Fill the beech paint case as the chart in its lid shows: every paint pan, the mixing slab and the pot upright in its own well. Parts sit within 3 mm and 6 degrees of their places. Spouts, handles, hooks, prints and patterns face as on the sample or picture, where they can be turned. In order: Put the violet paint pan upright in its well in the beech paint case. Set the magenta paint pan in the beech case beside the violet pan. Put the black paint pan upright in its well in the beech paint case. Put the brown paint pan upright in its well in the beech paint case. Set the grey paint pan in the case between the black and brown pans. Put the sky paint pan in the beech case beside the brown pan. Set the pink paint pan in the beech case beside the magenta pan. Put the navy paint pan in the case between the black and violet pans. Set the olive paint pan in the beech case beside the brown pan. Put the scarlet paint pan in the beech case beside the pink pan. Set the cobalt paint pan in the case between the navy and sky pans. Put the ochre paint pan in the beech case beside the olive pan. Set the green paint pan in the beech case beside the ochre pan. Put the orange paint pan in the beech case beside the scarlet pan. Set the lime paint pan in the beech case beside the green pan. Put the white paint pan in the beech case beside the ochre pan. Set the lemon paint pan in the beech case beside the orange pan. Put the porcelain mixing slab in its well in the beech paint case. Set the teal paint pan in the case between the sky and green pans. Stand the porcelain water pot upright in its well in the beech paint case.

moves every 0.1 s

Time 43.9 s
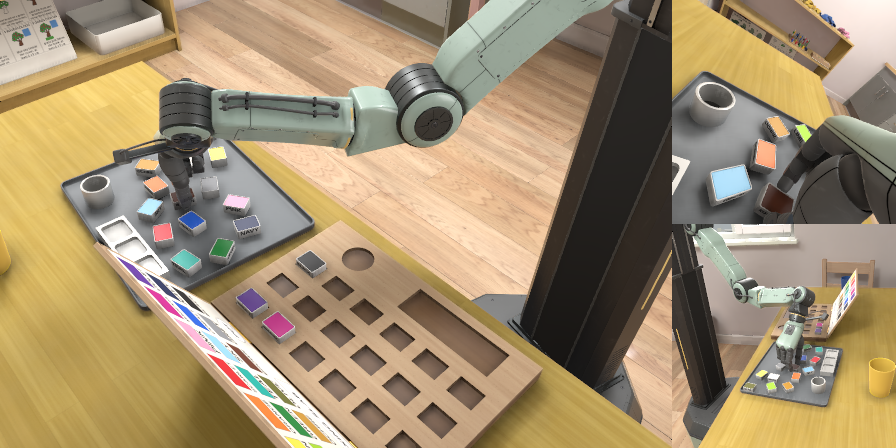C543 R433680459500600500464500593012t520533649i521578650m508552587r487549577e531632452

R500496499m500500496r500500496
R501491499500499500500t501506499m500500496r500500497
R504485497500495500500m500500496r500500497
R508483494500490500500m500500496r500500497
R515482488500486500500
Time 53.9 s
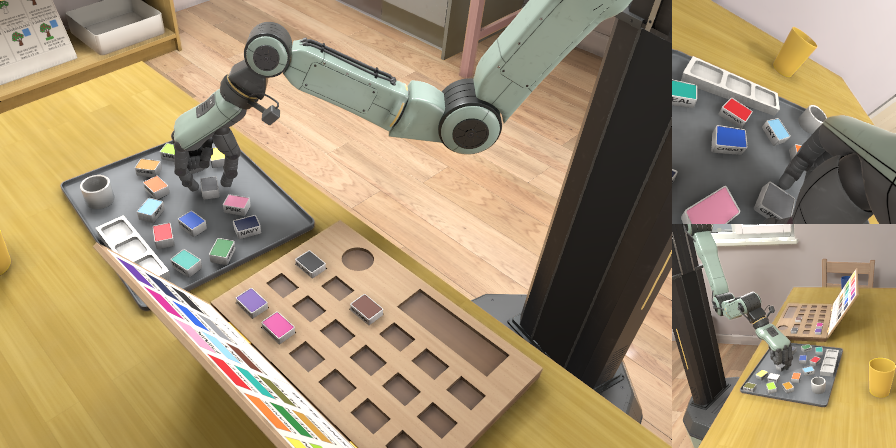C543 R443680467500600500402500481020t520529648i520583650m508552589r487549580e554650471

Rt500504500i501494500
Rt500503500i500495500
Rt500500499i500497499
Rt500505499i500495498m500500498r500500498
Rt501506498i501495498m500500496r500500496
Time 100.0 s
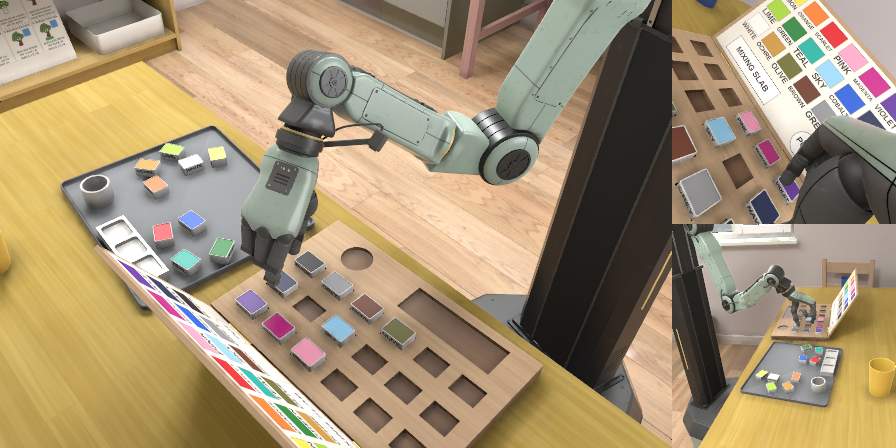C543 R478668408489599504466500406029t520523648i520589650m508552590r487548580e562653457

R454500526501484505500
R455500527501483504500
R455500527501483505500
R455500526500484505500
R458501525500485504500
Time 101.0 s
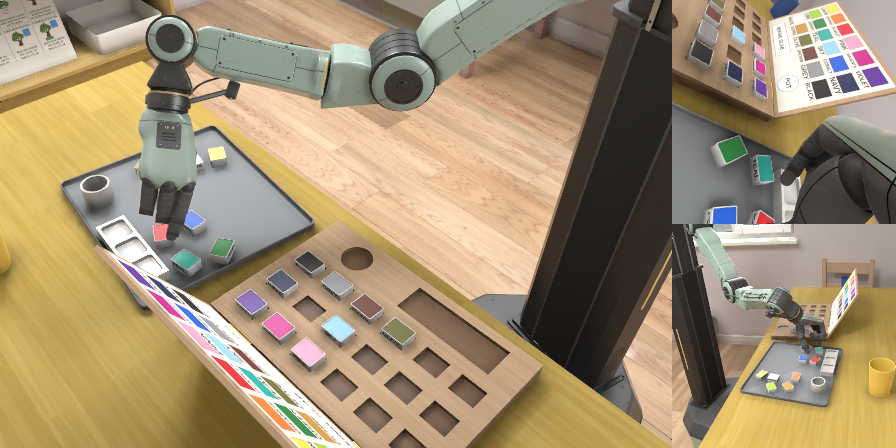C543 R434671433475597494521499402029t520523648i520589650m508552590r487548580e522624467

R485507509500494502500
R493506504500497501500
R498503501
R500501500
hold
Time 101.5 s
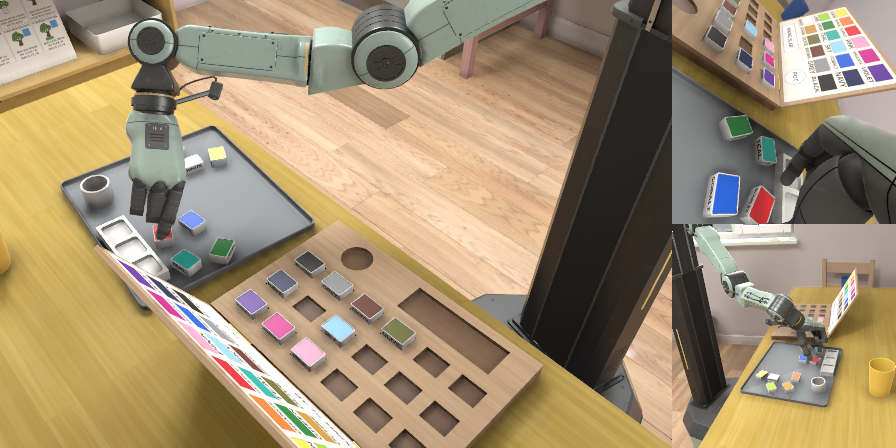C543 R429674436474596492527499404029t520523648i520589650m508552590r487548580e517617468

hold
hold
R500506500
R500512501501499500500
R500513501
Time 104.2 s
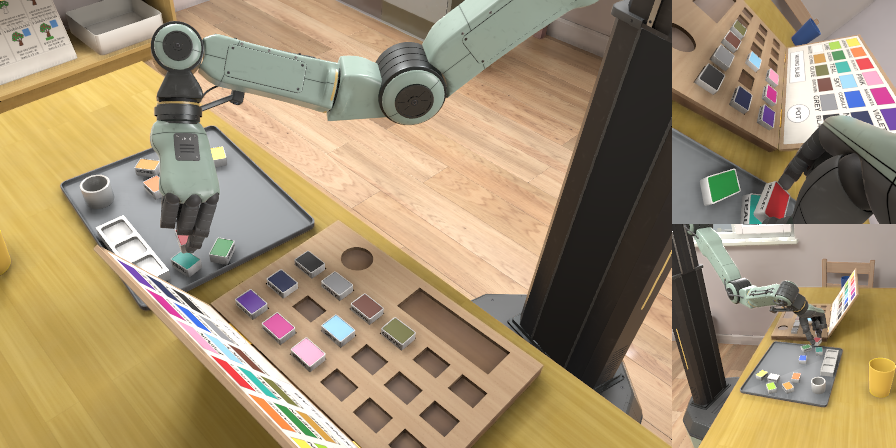C543 R446668420474596490538501408020t520528649i520582650m508553579r487549571e527629462

R537499462499494499500
R538500462500494499500m500501499r500502499
R538501462500493499500
R538501462500493499500
R538501462499493499500
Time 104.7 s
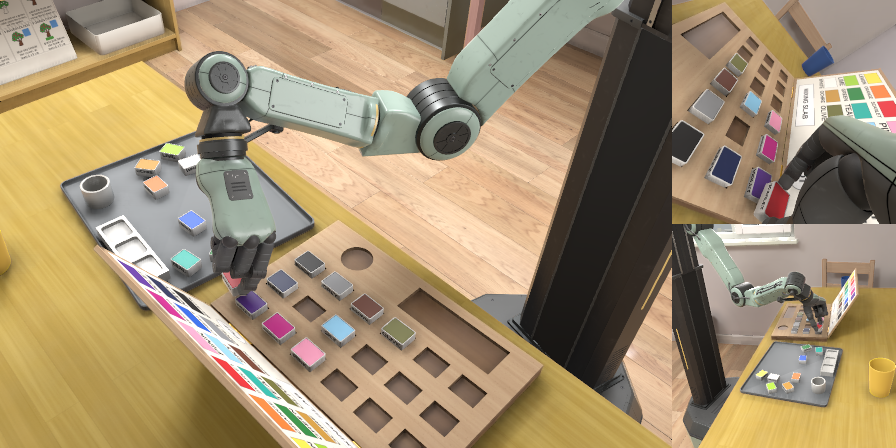C543 R467668399476596487549501413021t520528649i520582650m508554578r487551569e539638453

R537500463499494500500
R537500463500494500500
R537500462500493499500
R537501462499493499500
R537503463499494499500
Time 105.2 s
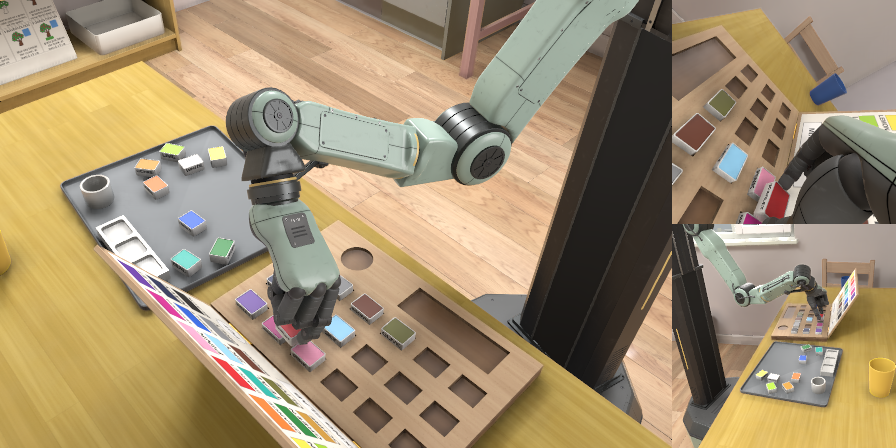C543 R487669378477596484559500419021t520528649i520582650m508554578r487551569e549644444

R535504465500494499500
R532505468500494500500
R524507476499495500500
R516509484
R508508492
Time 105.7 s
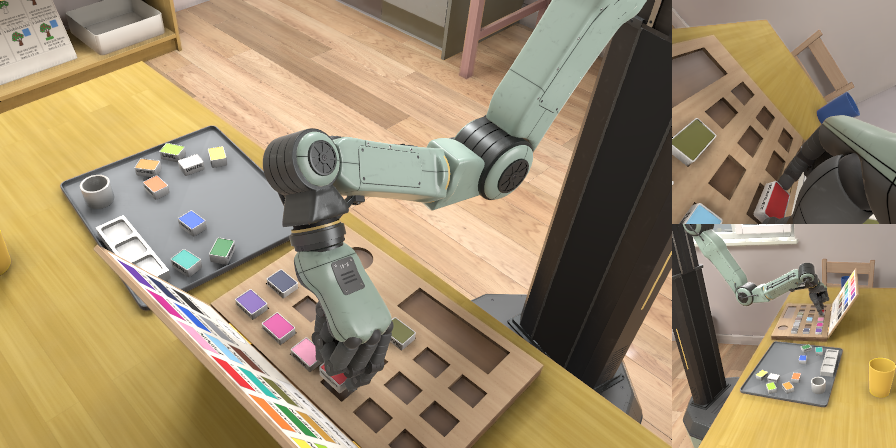C543 R501672365479596482565500424021t520528649i520582650m508554578r487551569e556646439

R503505498500499500500
hold
R499500500
hold
hold
R499502501499500500500
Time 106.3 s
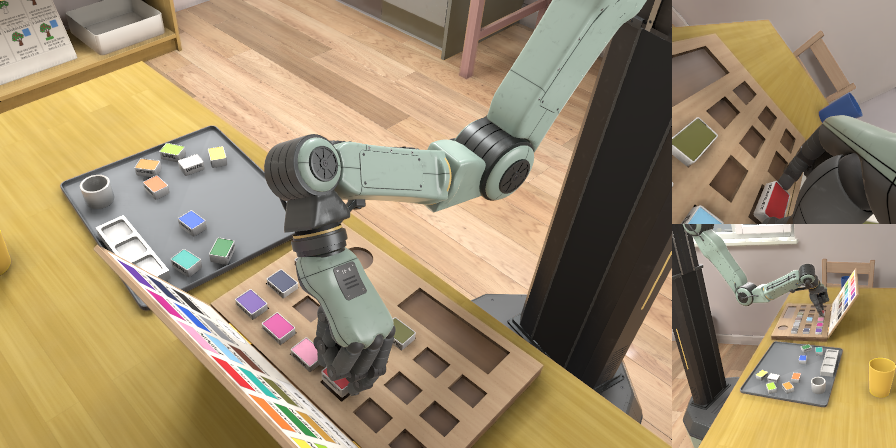C543 R501673365479596482566500425021t520528649i520582650m508554578r487551569e557646439

R499504501
R500504500
R500504500
R500505500
R500506500
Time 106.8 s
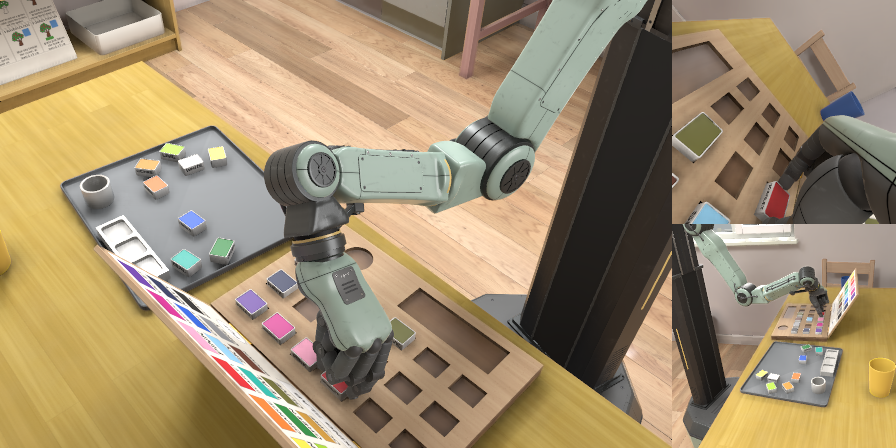C543 R501676365479596481566500425021t520528649i520582650m508554578r487551569e557647439

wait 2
R500501500
hold
Rt501505499i500495499
Rt500502500i500498500
Rt500499500i500501500
hold
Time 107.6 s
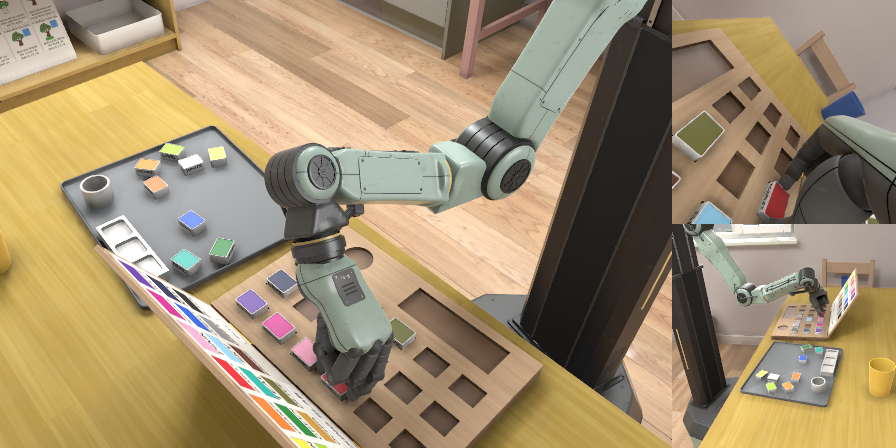C543 R501677365479596481566500425022t520527649i520583650m508554578r487551569e557647439

Rt500499500i500501500
Rt500499500i500501500
Rt500497500i500504500
Rt500494500i499508500m500499503r500499503
Rt500494500m500499506r500498506
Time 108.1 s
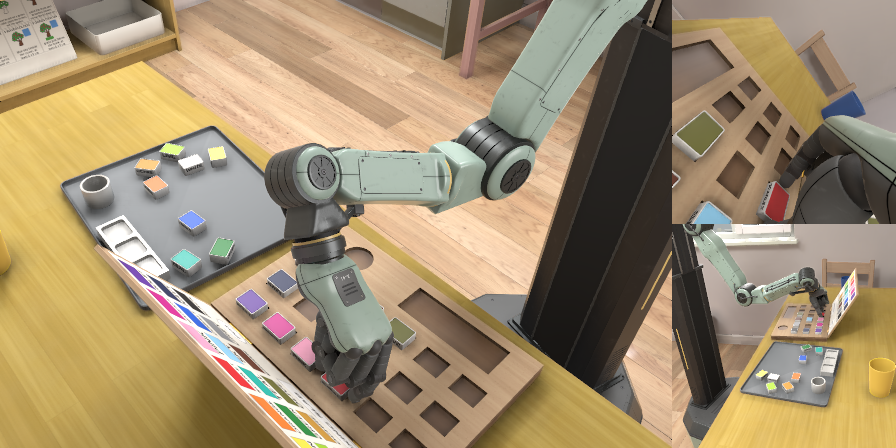C543 R501677365479596481566500425027t519525649i520588650m508553580r487551571e557647439

Rt500494500i499506500m500499509r500499506
Rr500499506
Rt500495500i500501499m499500505r500499505
Ri500499500
R500495501i500497500m500500502
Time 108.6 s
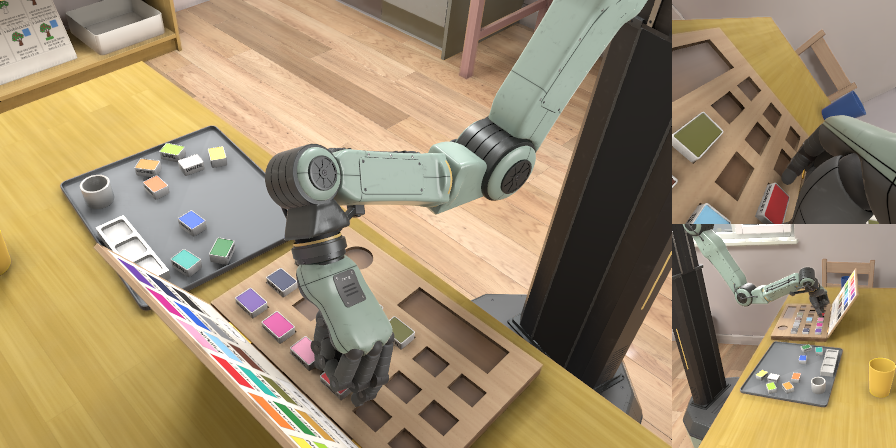C543 R501677365479596482566500425030t519522648i519592650m508552588r487549579e558647439

R499489501m500500501
R496483505500503499500t500496500
R492479510501507499500t501500500i500498500
R484482519502512498500t500505500i500495500
R478488527502516497500
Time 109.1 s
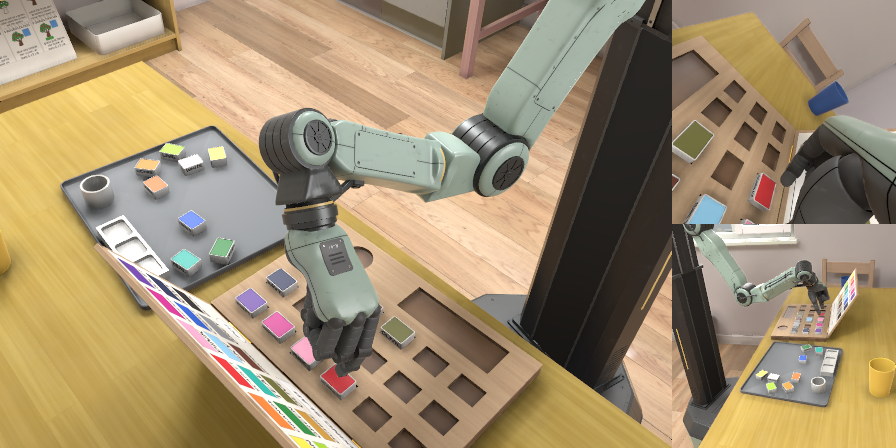C543 R496668371479597486555500416029t520522649i519587650m508552589r487549579e555646440

R475493532501517497500t500505500
R473496534502518497500t500504500i500498500
R473498534502518497500t500499500i500498500
R473499533501518497500t500503499i501494499m500500499r500500499
R474500533501518497500t500501500i500499500m500500501r500500501
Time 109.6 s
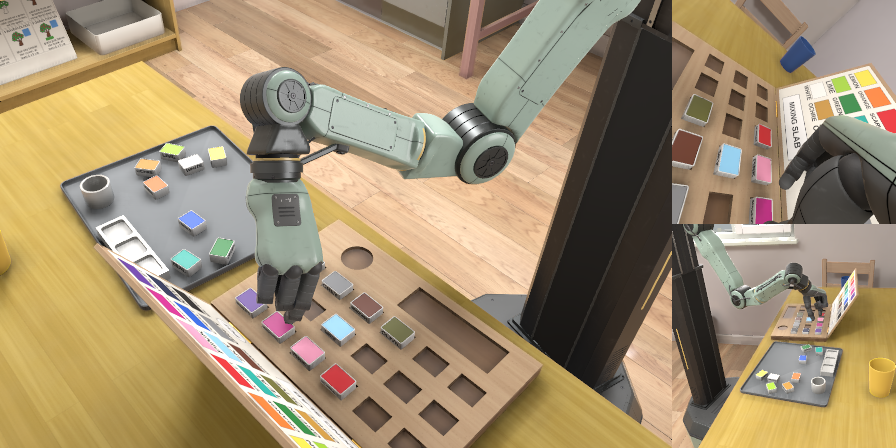C543 R481666390482598495523499403022t520526648i520582650m508552589r487549579e552646448

R473500533501518497500t500501500i500499500
R473500533501518497500t500504500i500497500m500500499r500500499
R473500534501518497500t500501500i500501500m500501500r499500500
R473500534501518497500t500501500r500499500
R473500534500518498500m500500501r500500501
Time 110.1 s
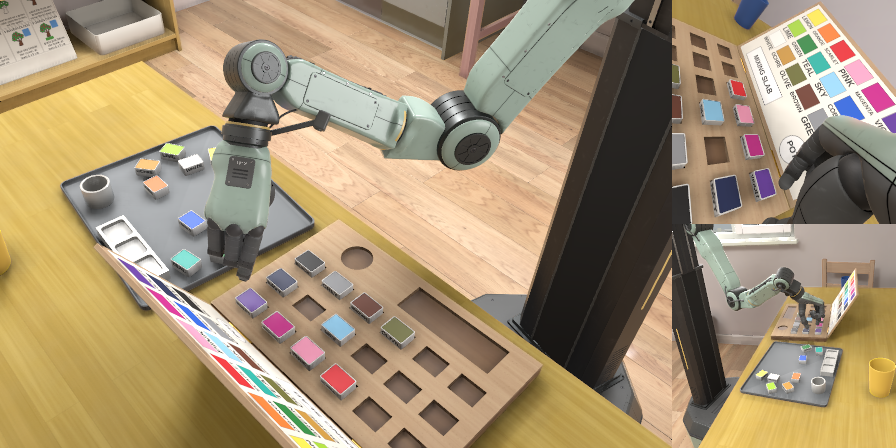C543 R466666409488599501489500401021t520528648i520584650m508553589r486548580e548645455

R474500534500518498500
R473500534500518497500
R473500534499518497500
R473502534499518497500
R474504534499518498500
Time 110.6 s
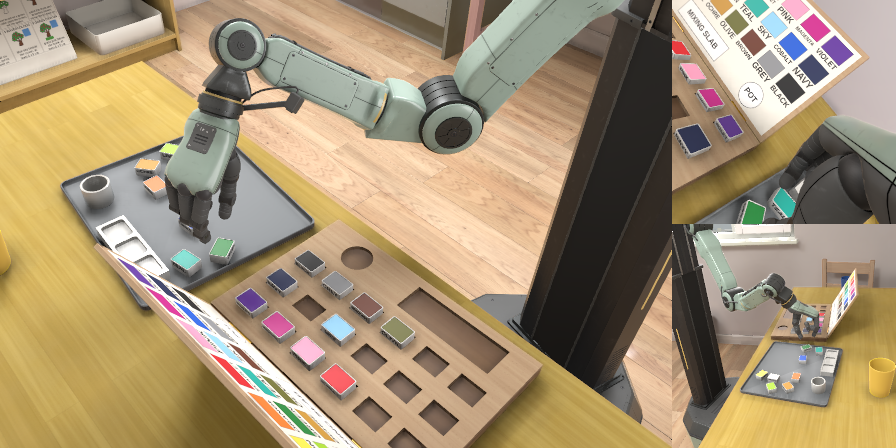C543 R452667428495600502456500410021t520528648i520584650m508552589r487548580e543643462

R474505533499518498500
R476508532499517498500
R478510529499515498500
R483511521499512499500
R489511514500509500500
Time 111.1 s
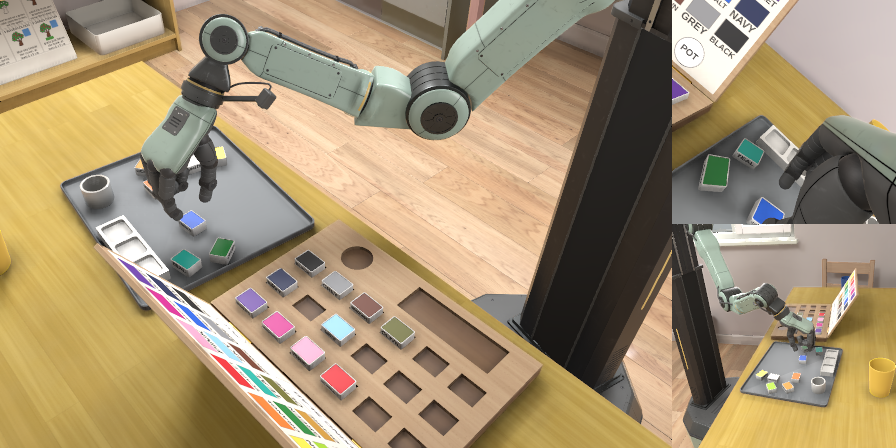C543 R440672443500600500433500426021t520528648i520584650m508552589r487548580e539640468

R495508506500506500500
R499504502
R500502500
hold
hold
hold
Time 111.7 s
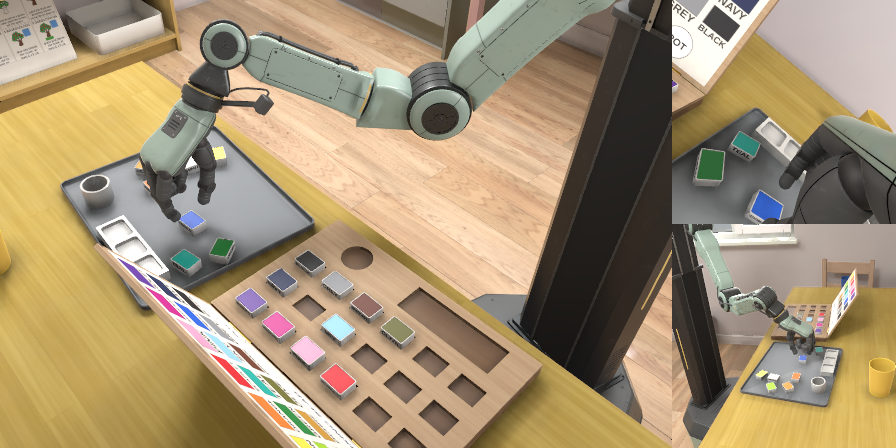C543 R439674444500600500430500429021t520528648i520584650m508552589r487548580e539640468

R501506499
R501512499
R501514500
R500511500
R500507500
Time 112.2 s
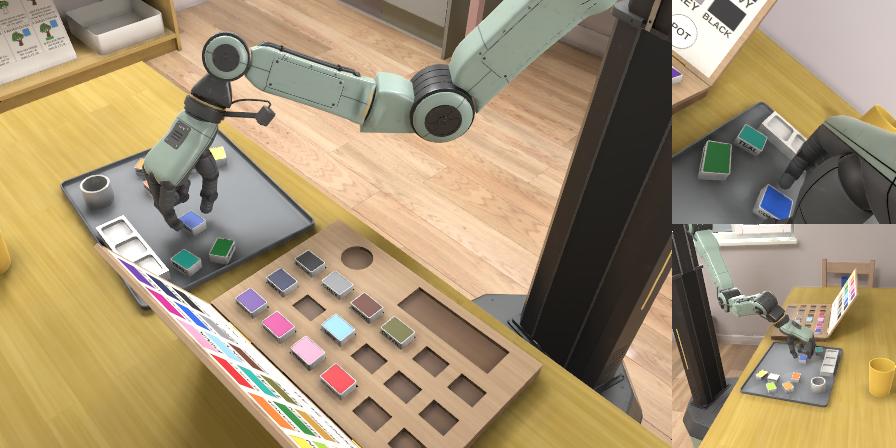C543 R440679443500600500430500429021t520528648i520584650m508552589r487548580e541641468

R500504500
R500502500
hold
hold
Rt500503500i500496500
Rt500505500i500495500
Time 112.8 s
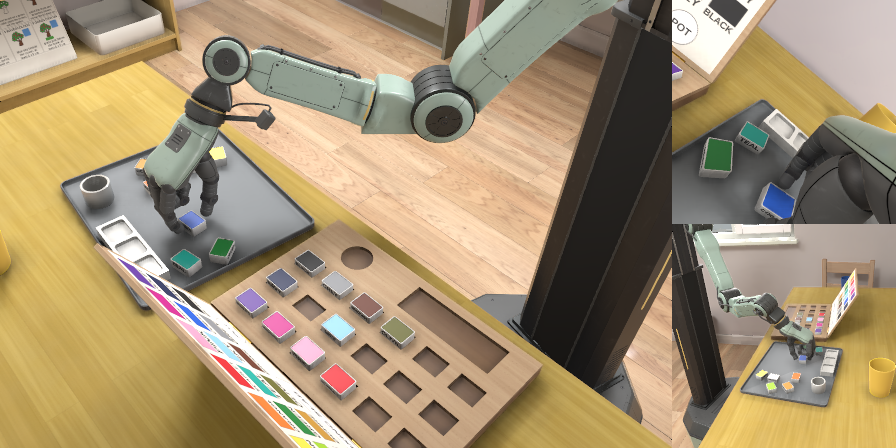C543 R440680443500600500430500429021t520528648i520584650m508552589r487548580e541642468

Ri500495500
Rt500504500i501494500
Rt500503500
Rt500499500i500499500
Rt500503499i500496498m500500499r500500499
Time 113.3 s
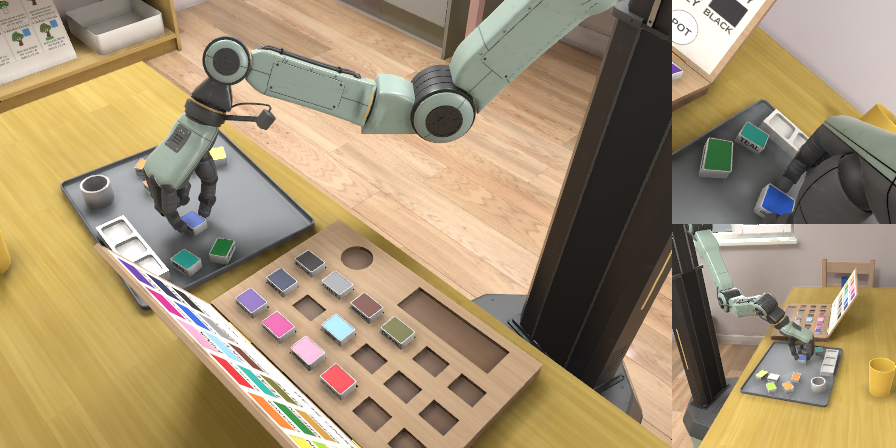C543 R440680443500600500430500429014t520532649i521578651m508552589r487548580e541642468

Rt500506499i500494498m500500496r500500496
R500498500
R500493500t501507499m500500496r500500496
R503486497m500500496r500500497
R508480492500501500500m500500496r500500497
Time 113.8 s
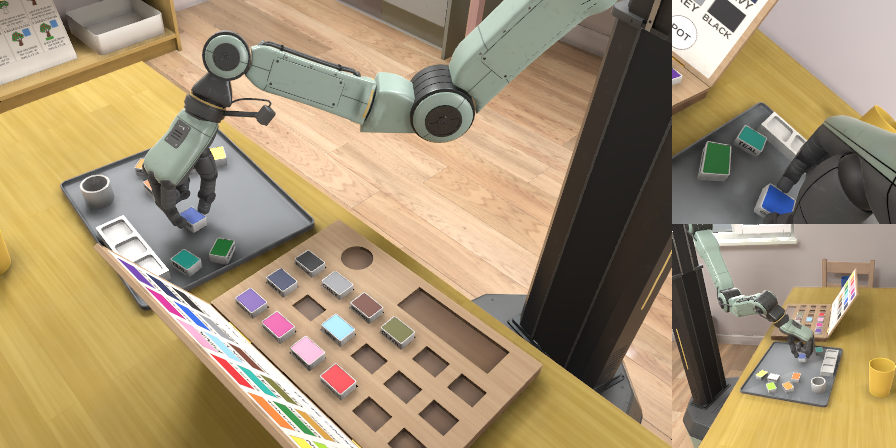C543 R440677443500600500430500429013t520533649i521577650m508552584r487549575e541642468

R517479484i501494499m500500496r500500497
R526481475500501500500t500506499m500500496r500501497
R531486470
R534492468500501500500
R535497467500502499500m500501499r500501498
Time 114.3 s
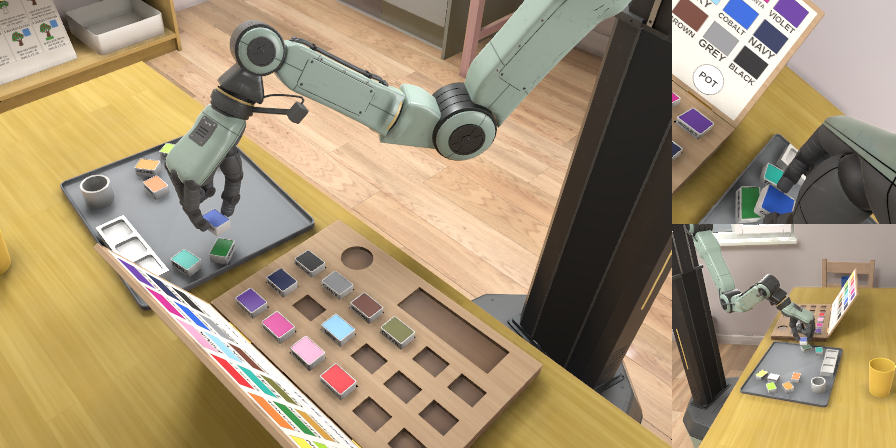C543 R452669432499600500429500430013t520533649i521577650m508553579r487550571e550648463

R535499467
R535500466500501499500
R534501466
R534501467499501500500
R535502467499502500500
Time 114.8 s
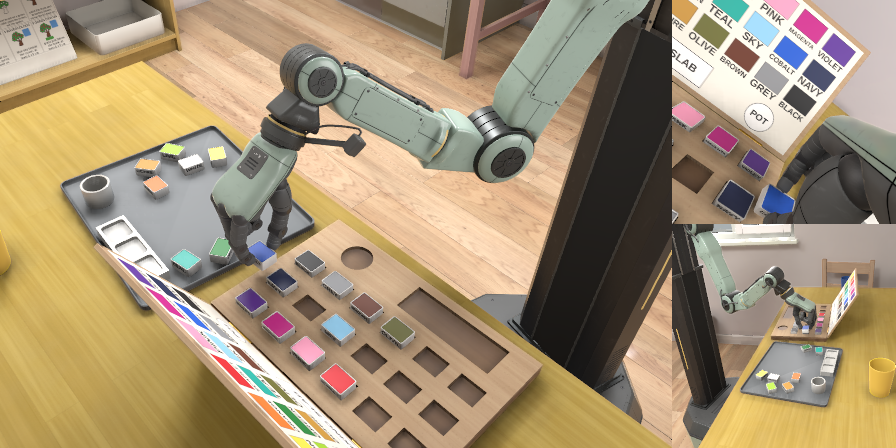C543 R473668411499600500426500432013t520533649i521577650m508553578r487550569e564654457

R534503468
R532505470500501499500
R526507475500501499500
R518508482
R511508490
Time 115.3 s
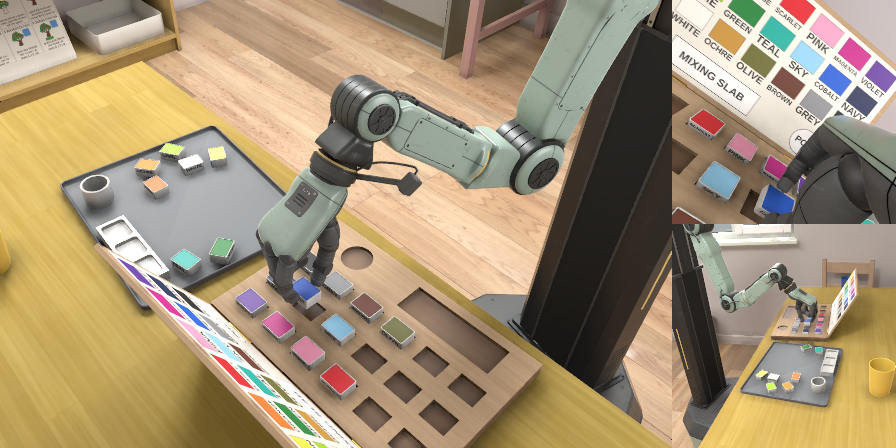C543 R488671398500600500425500434013t520533649i521577650m508553578r487550569e575657454

R504506496
hold
R500502501
R500501501
hold
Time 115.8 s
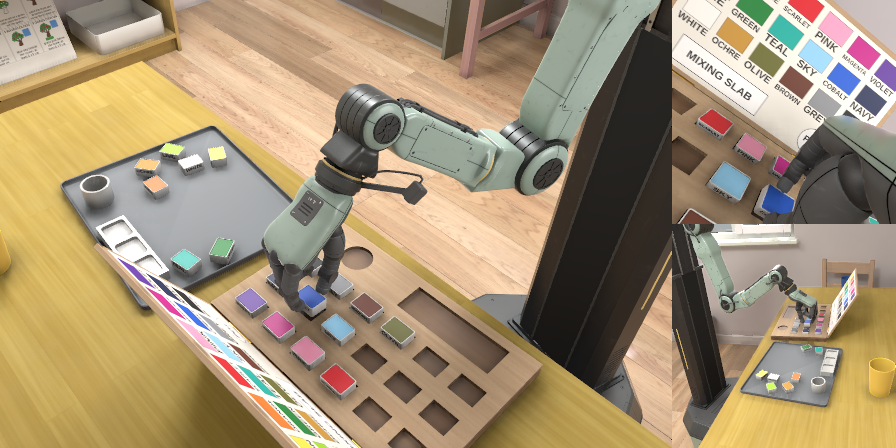C543 R490673396500600500425500434013t520533649i521577650m508553578r487550569e576657455

hold
R499502500500501500500
R499504500
R499504500
R500504500
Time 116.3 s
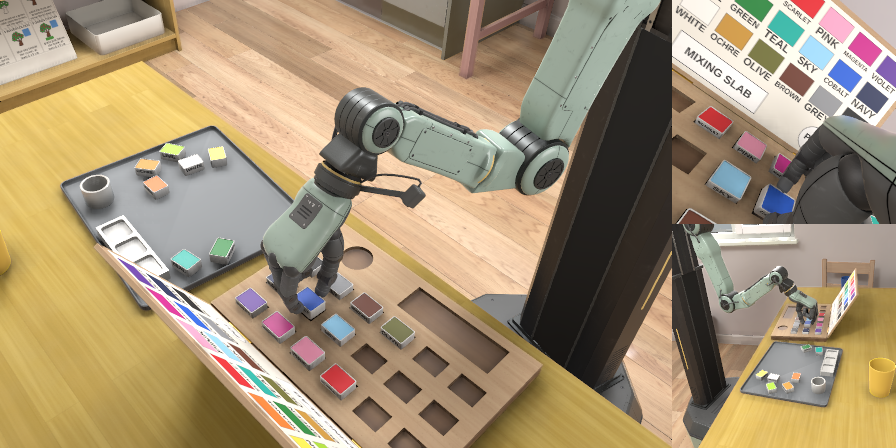C543 R490675396500600500424500435013t520533649i521577650m508553578r487550569e576658455

R500505500t501506499i500495499
R500506500
R500504500
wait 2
Rt500503499i500497499
Rt500499500i500499500
Ri500501500
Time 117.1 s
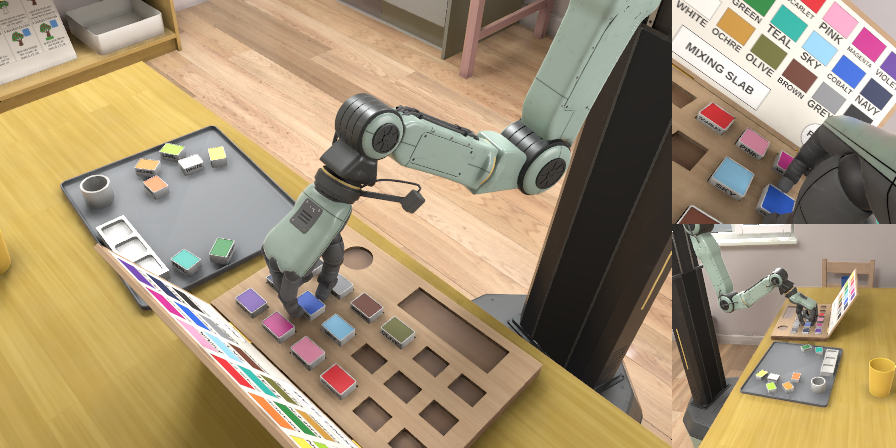C543 R490677396500600500424500435014t520532649i520578650m508553578r487550569e577658455

hold
Rt500499500i500502500
hold
Rt500495500i499506500m500500501r500500501
Rt500496500i499506500m500501504r500499505
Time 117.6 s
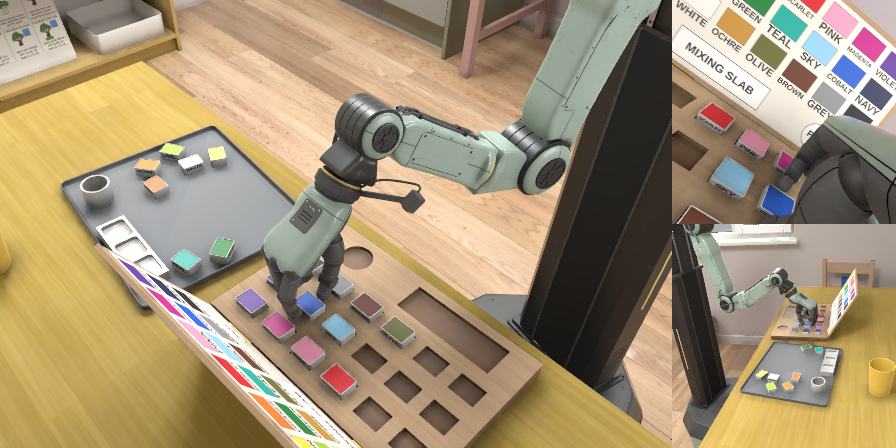C543 R490677396500600500424500435019t520529649i520582650m508553579r487550570e577658455

Rt500498500i499506500m500501505r500499507
Ri500502500m500499507r500499507
R500498501i500499500m500499506r500499505
R500493501m500500503r500499503
R496488505501498501500m500500503
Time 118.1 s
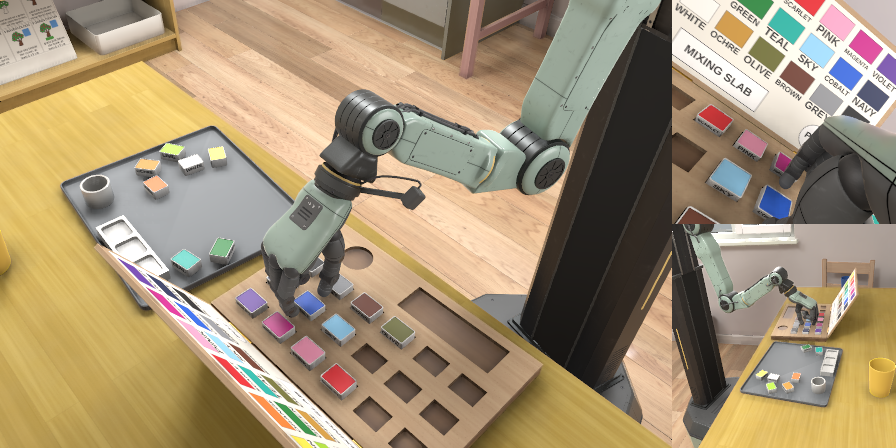C543 R490675396500600500425500434022t520528649i520585650m508553587r487548579e577658455

R488484512502496502500r500500501
R479484522502495502500r500500501
R472487532502493502500m499500502
R468493537503492502500
R466496538503492503500
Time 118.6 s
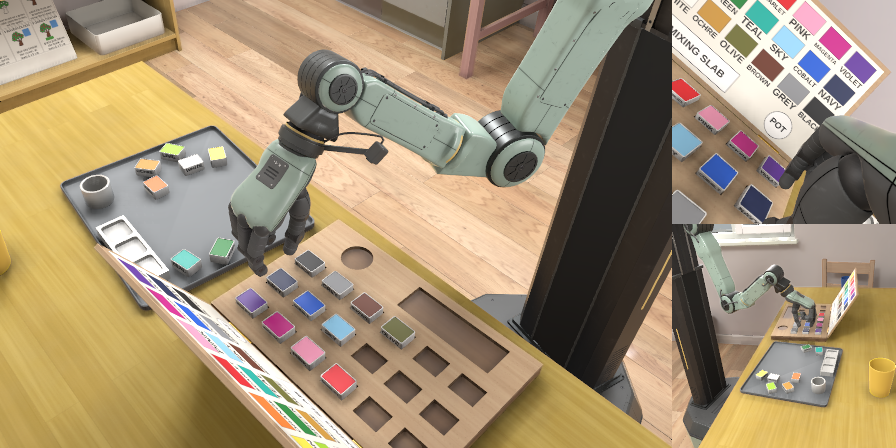C543 R477669410496600504432500427021t520528649i520585650m508553589r487548580e567655457

R465499539503492503500
R466500539503492503500
R466500539503492503500
R466500538503492504500
R466500539502491504500
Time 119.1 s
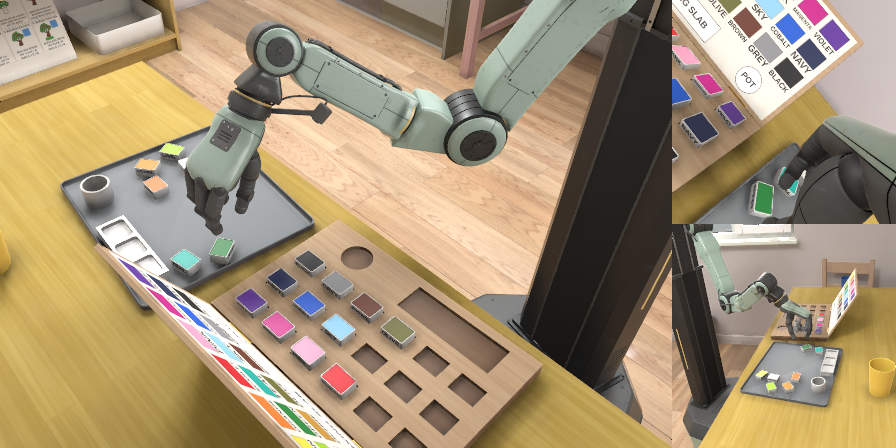C543 R456668433488599508446500416021t520528649i520585650m508553590r487548580e553649463

R466499539502492504500
R465499539502492504500
R466500539502492504500
R466500539502492504500
R466500538502492504500
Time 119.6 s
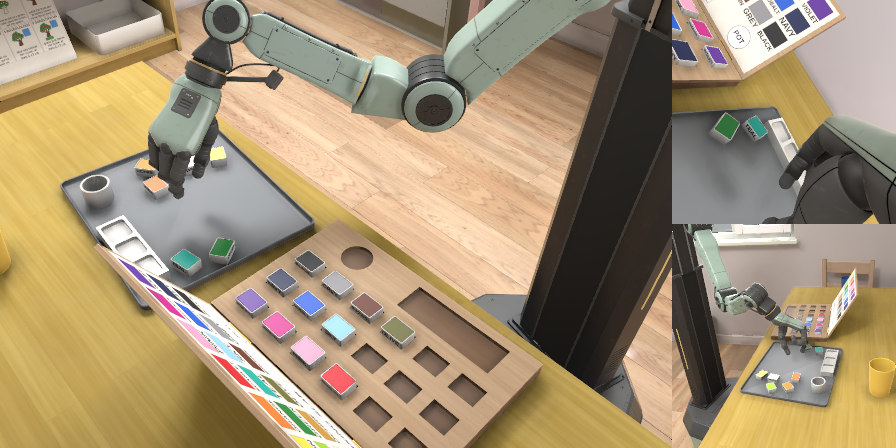C543 R437668455481598508461500408021t520528649i520585650m508553590r487548580e538639472

R466500538502492504500
R467502538502492504500
R470503535501493504500
R474504531501494504500
R477505527501495504500
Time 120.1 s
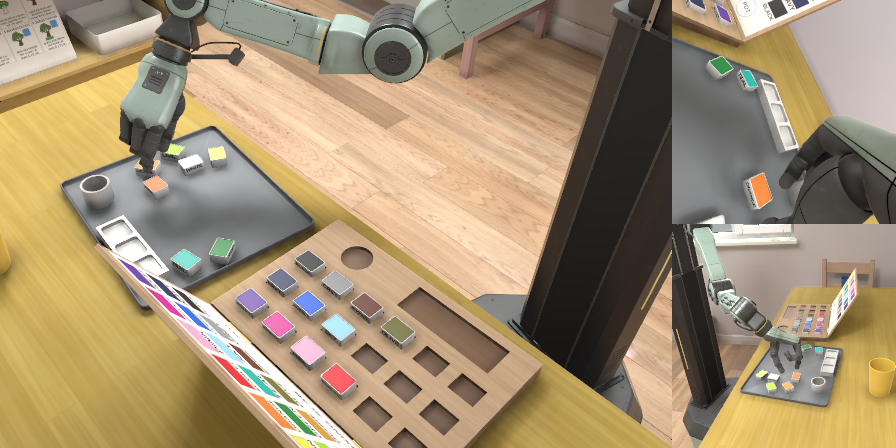C543 R420670474473596507474500403021t520528649i520585650m508553590r487548580e523623483

R481507521501495503500
R485509517501496502500
R491507511501498502500
R497504505
R500502501
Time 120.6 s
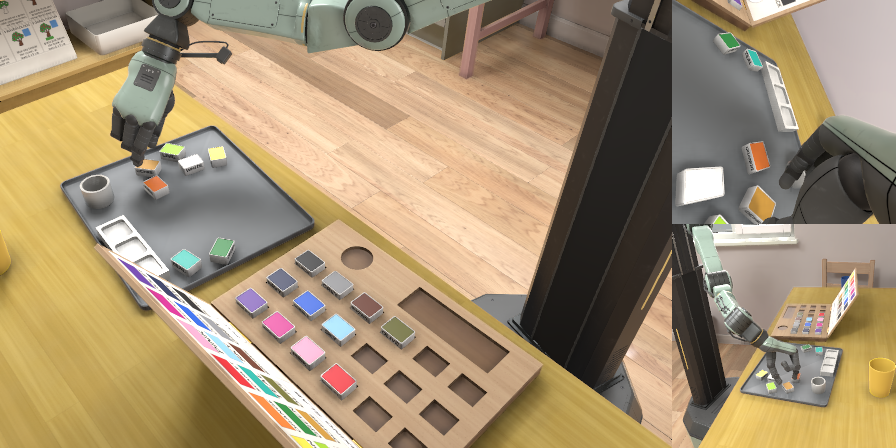C543 R414674480470595506479500402021t520528649i520585650m508553590r487548580e516612488

R500501499500499500500
hold
R500500500
hold
R500505500
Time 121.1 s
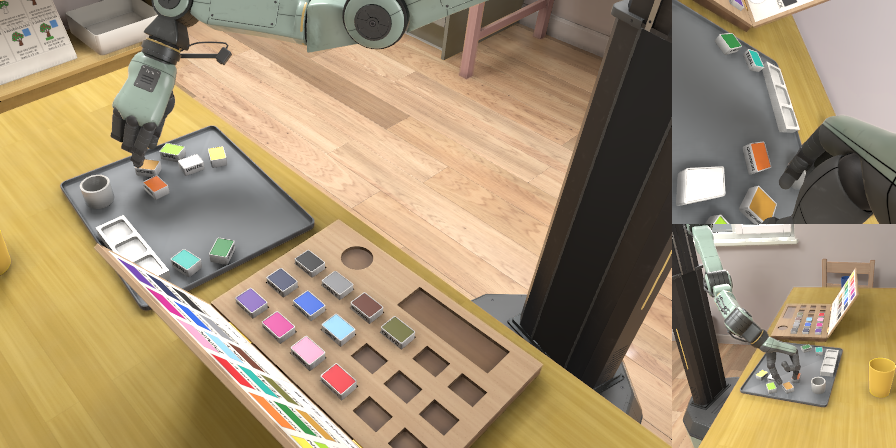C543 R414674480470595506480500402021t520528649i520585650m508553590r487548580e516611488

R500511500
R500513500
R500512501
R499508501
R500504500
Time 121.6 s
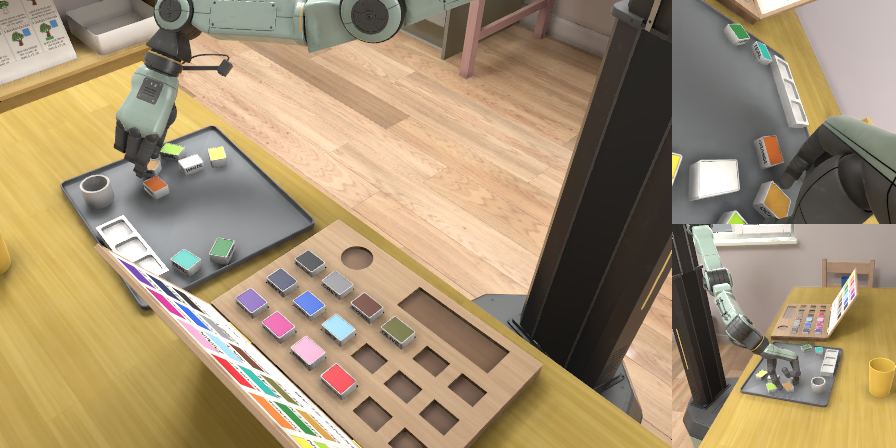C543 R413680481470595506480500402021t520528649i520585650m508553590r487548580e515609489

R500502499
hold
R500500500
Rt500501500i500498500
Rt500505500i501494500
hold
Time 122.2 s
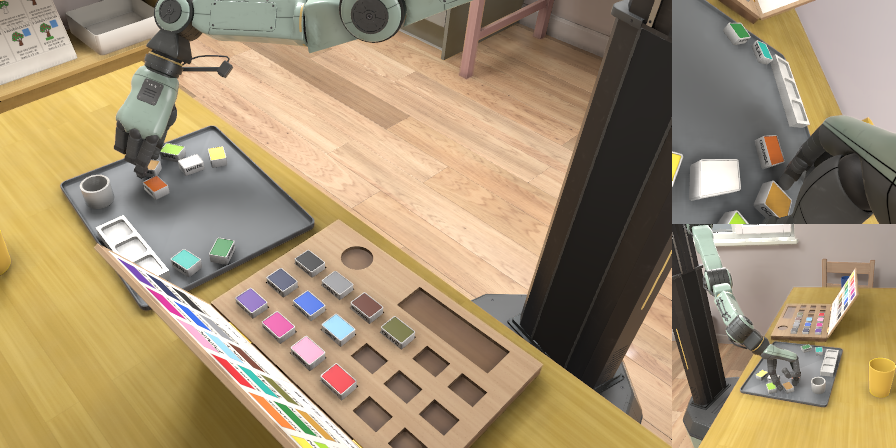C543 R414680481470595506479500402017t520531649i520581650m508553590r487548580e514609489

Rt500505500i501493500
Rt500505500i500495500
Rt500501499i500497499
Rt500505498i500494498m500500498r500500498
Rt501506498i501493498m501500496r500500496
Rt501507499
R500496500m500500496r500500496
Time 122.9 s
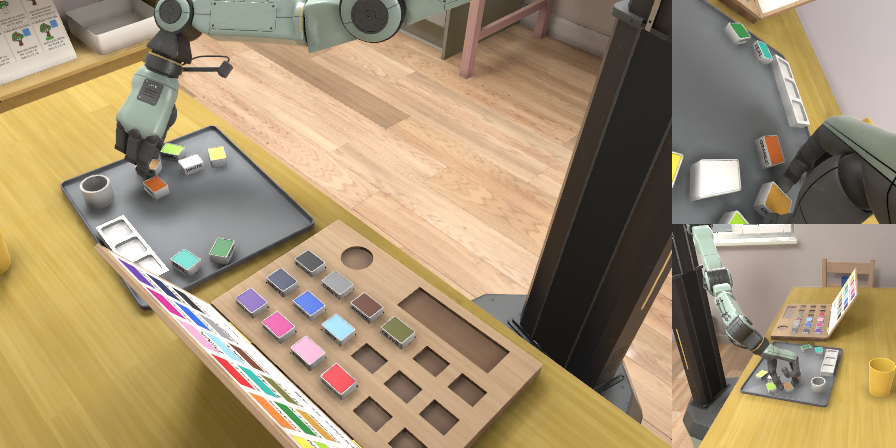C543 R414680480470595506479500402013t520533648i521577650m508553586r487548576e514609489

R501490499500501500500t500507499m500500496r500500497
R504486496m500500496r500500497
R508484492500502500500m500500496r500501497
R510483490500503500500
R515486486500503500500m500500496r500501497
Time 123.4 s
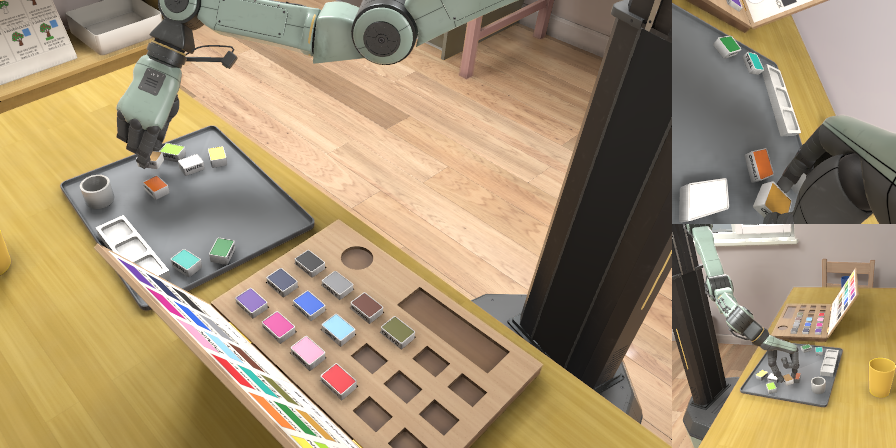C543 R416673478470595507476500403013t520533649i521578650m508553581r487549572e520618486

R519489482500503500500
R521492480500503500500
R524493478500504499500r500501499
R529496473500504499500
R533498469500505500500
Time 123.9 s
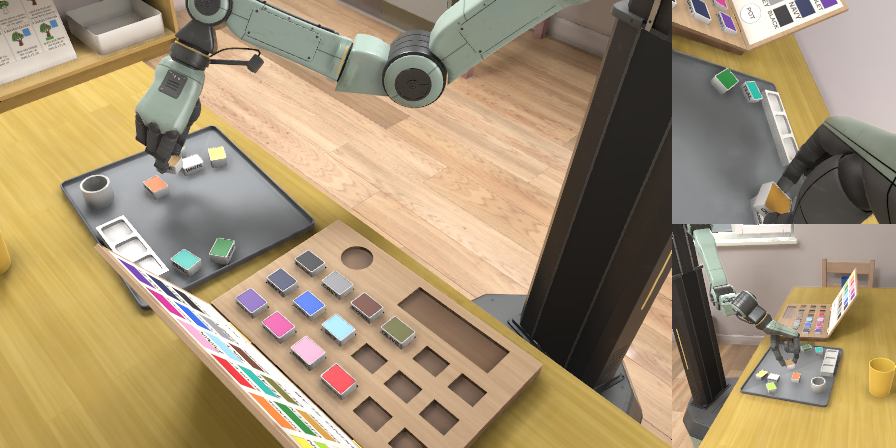C543 R429668466470595510469500405013t519533649i521578650m508553578r487550569e533634479

R537500465500506500500
R538500464500506499500
R539500464500505499500
R539500464500505500500
R539501464500506500500
